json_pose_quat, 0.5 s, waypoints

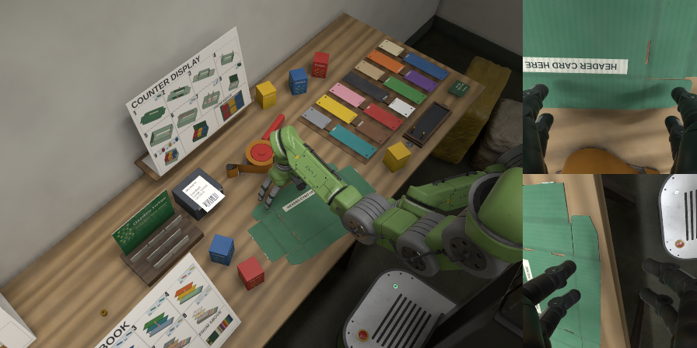R 299 12 61, 33 -7 -94, -92 20 -34, 70, tips 18 -43 147, 18 43 146, -18 43 146, -18 -43 146. L 588 94 50, 0 0 -100, 27 96 0, 126, tips 18 74 147, 18 -74 147, -18 -74 147, -18 74 147. Base. Camera 169 701 1272, 35 -42 -84, -78 -63 -1
{"right": {"position": [0.299, 0.012, 0.061], "rotation": [0.109, -0.618, 0.767, -0.135], "gripper": 0.070, "thumb": [0.018, -0.043, 0.147], "index": [0.018, 0.043, 0.146], "middle": [-0.018, 0.043, 0.146], "ring": [-0.018, -0.043, 0.146]}, "left": {"position": [0.588, 0.094, 0.050], "rotation": [0.001, -0.136, -0.991, 0.000], "gripper": 0.126, "thumb": [0.018, 0.074, 0.147], "index": [0.018, -0.074, 0.147], "middle": [-0.018, -0.074, 0.147], "ring": [-0.018, 0.074, 0.147]}, "base": [0.000, 0.000, 0.000]}

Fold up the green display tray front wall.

{"right": {"gripper": 0.072, "thumb": [0.018, -0.042, 0.147], "index": [0.018, 0.043, 0.147], "middle": [-0.018, 0.043, 0.147], "ring": [-0.018, -0.043, 0.147]}, "left": {"position": [0.590, 0.095, 0.018], "rotation": [0.000, -0.134, -0.991, 0.000]}}
